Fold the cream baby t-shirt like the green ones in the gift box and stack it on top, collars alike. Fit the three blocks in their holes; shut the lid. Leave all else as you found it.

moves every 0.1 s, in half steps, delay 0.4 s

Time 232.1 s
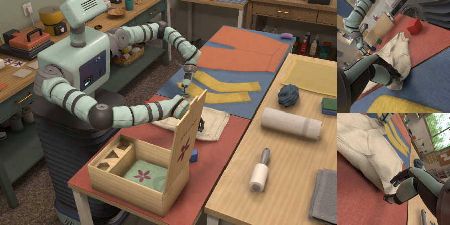C536 R521742548514598489562500579034t512516605i518563606m504562605e435688506 L513745626498600494522506597000t510465604i518461604m503461606e483695712

hold
hold
hold
hold
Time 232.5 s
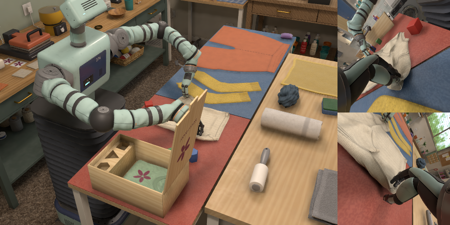C536 R521746548514598489562500579034t512516605i518563606m504562605e435691507 L513745626498600494522506597000t510465604i518461604m503461606e483695712

Rt500504500i500495500m500497500
Rt500506500i500493500m500495500
Rm500495500
Rt500505500i500493500m500495500
Rt500505500i500493500m500495500
Ri500493500m500495500
Rt500504500i500493500m500494500
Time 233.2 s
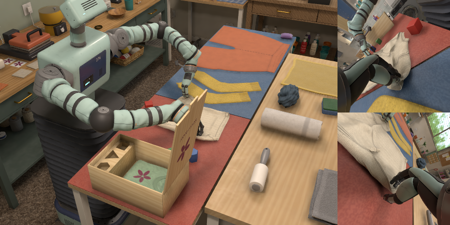C536 R521746548514598489562500579026t513520605i518558606m504559605e435691507 L513745626498600494522506597000t510465604i518461604m503461606e483695712

Rt500505500i500493500m500494500
Rt500505500i500493500m500494500
Rt500505500i500492499m500494500
Rt500505500i500492498m500494500
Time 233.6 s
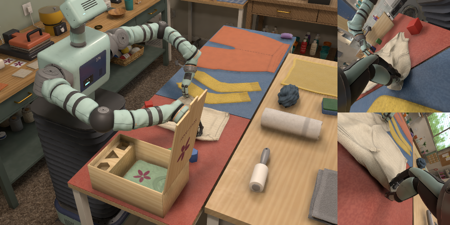C536 R521746548514598489562500579015t513525605i518551606m504553606e435691507 L513745626498600494522506597000t510465604i518461604m503461606e483695712

Rt500505500m500494500
Rt500506500m500494500
Rt500508499m500494499
Rt501511497i499493497m500497498
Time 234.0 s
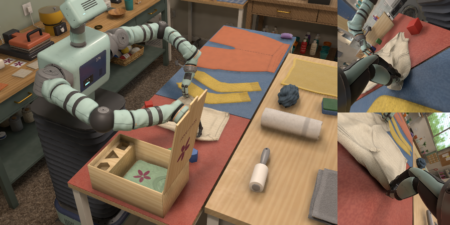C536 R521746548514598489562500579002t513530605i518543606m504546606e435691507 L513745626498600494522506597000t510465604i518461604m503461606e483695712

Rt503525489i497484492m501492495
Rt505536481i495477487m501488493
Rt505538477i495474484m501487492
Ri495475485
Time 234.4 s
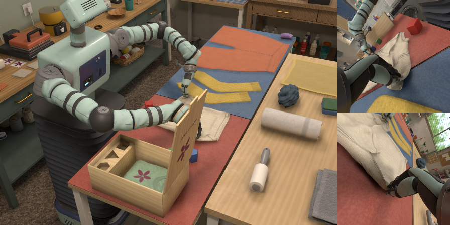C536 R521746548514598489562500579000t512531606i519542605m503541606e435691507 L513745626498600494522506597000t510465604i518461604m503461606e483695712

hold
hold
Rt506536478
R498494501
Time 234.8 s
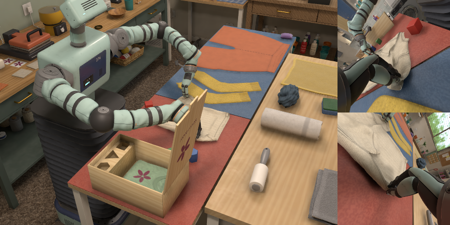C536 R521746548514598489562500579000t512533605i518541605m504540605e435691507 L513745626498600494522506597000t510465604i518461604m503461606e483695712

R499488503498500501500
R498484505
R499482507496502500500
R503480510496502500500
R504480512496502502500
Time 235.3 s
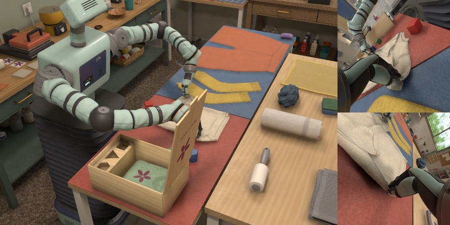C536 R521746549514598489561501579000t512534605i518540605m503540605e435690507 L513745626498600494522506597000t510465604i518461604m503461606e483695712

R504482516495502503500
R507484519490502503500
R508488520488504504500
R508488525491504505500e523480535
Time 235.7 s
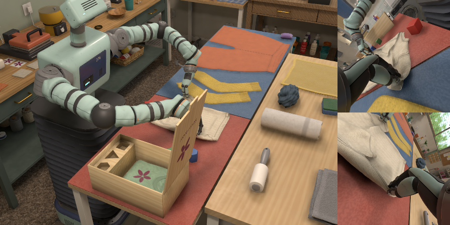C536 R522742551512598486562504578000t512534605i518540605m503540605e437687509 L513745626498600494522506597000t510465604i518461604m503461606e483695712

R509492527489504506500
R508496525489506506500
R508500523488506504500
R507504521488504504500
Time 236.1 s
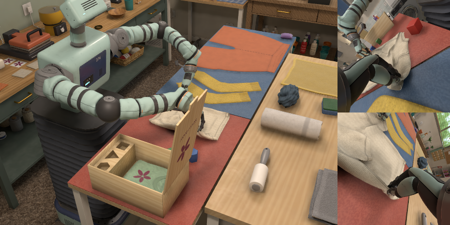C536 R524740555509597478564511576000t512534605i518541605m503540605e441683515 L513745626498600494522506597000t510465604i518461604m503461606e483695712

R504506521488504504500
R503506519488504504500
R504506516490504503500
R503508514490502503500
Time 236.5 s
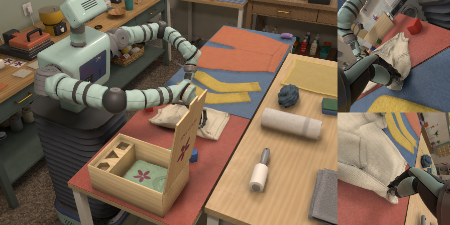C536 R526741560504595470566520572000t512534605i518541605m503540605e446681523 L513745626498600494522506597000t510465604i518461604m503461606e483695712

R501508511493502504500
R500506509495502503500
R499504507496502500500
hold
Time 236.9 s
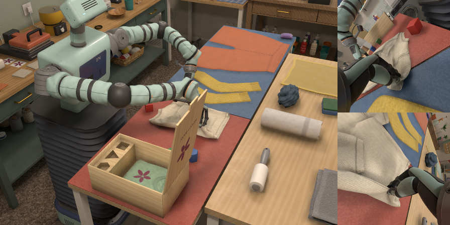C536 R528743564500593462567528569000t512534605i518541605m503540605e449681531 L513745626498600494522506597000t510465604i518461604m503461606e483695712

R497496499498500501500
hold
hold
hold
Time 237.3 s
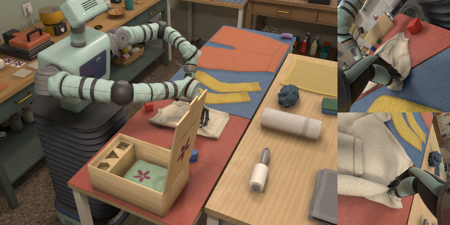C536 R528745565498591460568531567000t512534605i518541605m503540605e450682535 L513745626498600494522506597000t510465604i518461604m503461606e483695712

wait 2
R497502504
R500506504
R501506506
R499506507
hold
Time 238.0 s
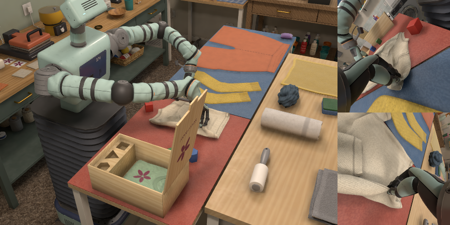C536 R528744565498591459567532567000t512534605i518541605m503540605e450682536 L513745626498600494522506597000t510465604i518461604m503461606e483695712

hold
hold
hold
hold
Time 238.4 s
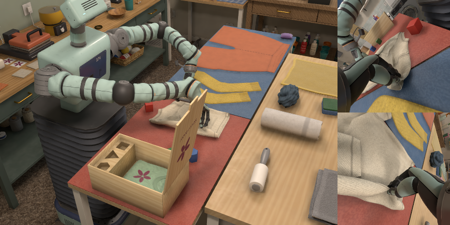C536 R529747567498591459567532567000t512534605i518541605m503540605e451684538 L513745626498600494522507597000t510465604i518461604m503461606e483695712

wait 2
Rt505532482i496479488m501491494
Rt503515493i499495497m501502498
Rt501493499i500512500m500512500
Rt501484500i500518500m499515500
Rt501481500i499518499m499516500
Rt500486501i499513500
Rt500495500i499505500m500506500
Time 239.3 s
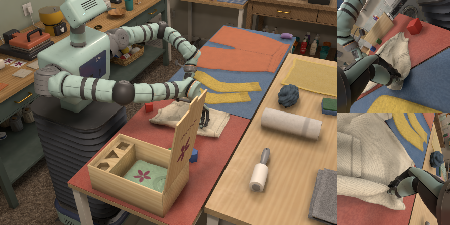C536 R529747567498591459567532567000t512535604i519542605m504542605e451684538 L513745626498600494522506597000t510465604i518461604m503461606e483695712

hold
Rt500501500i500499501m500500501
Rt500501500i500499500
Ri500499500
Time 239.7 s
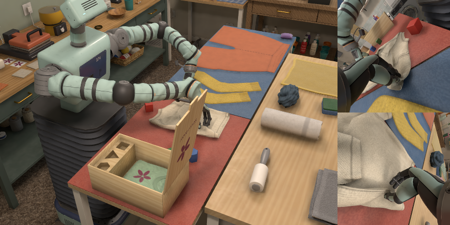C536 R529747567498591459567532567029t513518604i518560605m503559605e451684538 L513745626498600494522506597000t510465604i518461604m503461606e483695712

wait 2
R496486502
R496476505
R495470507
R494466505
R491466505502500499500
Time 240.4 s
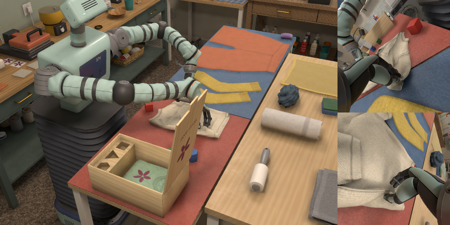C536 R529746567498591459567532567028t513519604i518560605m503560606e451683538 L513745626498600494522506597000t510465604i518461604m503461606e483695712

R490466503504502498500
R486466498506506499500
R478466493508508498500e491472471 Li495522486
R473466487510508497500
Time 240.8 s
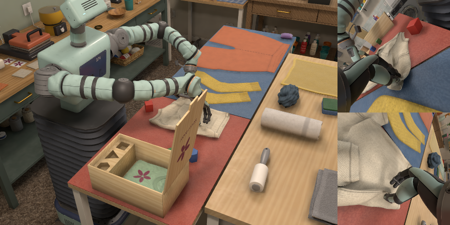C536 R529740568498591459567531567028t513519604i518560605m503560606e450680537 L513745626498600494522507597000t510465604i518461604m503461606e483695712

R466466482512510498500
R458468475512510498500
R453470470512510498500
R452470469512510498500
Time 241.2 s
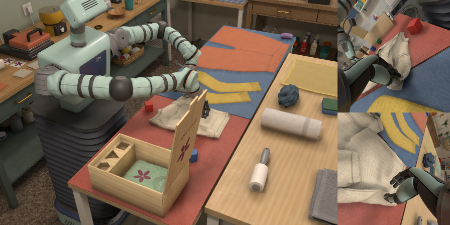C536 R526734568498593464571527565028t513519604i518560605m503560606e448673530 L513745626498600494522507597000t510465604i518461604m503461606e483695712

R451472467512512498500
R451476467514512497500
R451480471512514498500
R454484472511516499500
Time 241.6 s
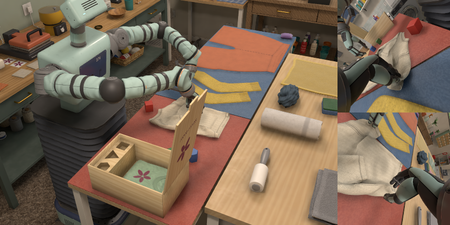C536 R517728563498596473576519562028t513519604i518560605m503560606e441668516 L513745626498600494522507597000t510465604i518461604m503461606e483695712

R455484474511516499500
R456484476511518499500
R456486476510518497500
R458488477510516497500e459486469
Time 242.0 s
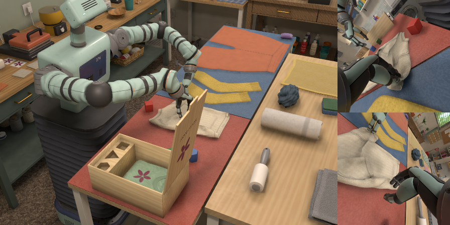C536 R507723557498598482582512555028t513519604i518560605m503560606e432664504 L513745626498600494522507597000t510465604i518461604m503461606e483695712

R459490478508514498500
R462490479508514498500
R465492480508514498500
R466494482506512499500
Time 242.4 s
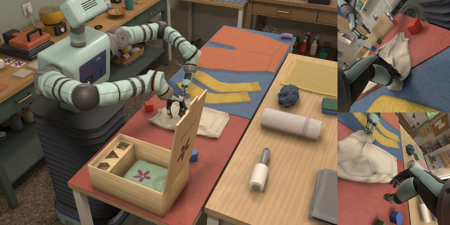C536 R498721552498599490589506545028t513519604i518560605m503560606e422661496 L513745626498600494522507597000t510465604i518461604m503461606e483695712

R469496484506510499500
R473496487506508499500
R477496490504508500500
R486498494
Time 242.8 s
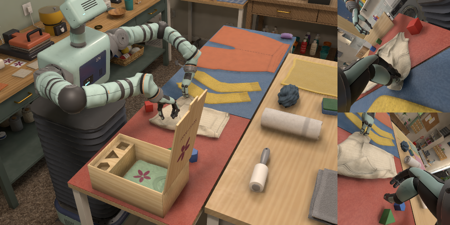C536 R490719547500600496594502535028t513519604i518560605m503560606e414659491 L513745626498600494522507597000t510465604i518461604m503461606e483695712

R494498497
hold
hold
hold
